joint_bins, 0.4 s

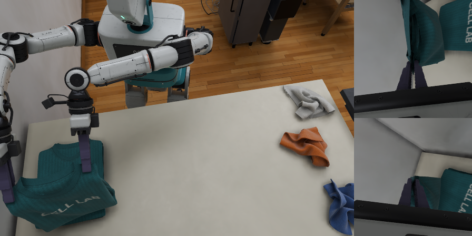R joints 123 32 -108 60 -83 59 96, 739 -254 1153, 73 10 -67, -61 -35 -71, 10. L joints 129 -9 -106 58 -91 77 -2, 630 -62 1153, 74 8 -67, -61 -35 -71, 9. Torso joints 278. Base. Camera 807 242 1871, -45 -7 -89, -12 99 -2

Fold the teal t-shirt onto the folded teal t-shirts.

122 132 117 127 103 105 165 11 105 121 123 100 109 85 89 10 128 128 128 128
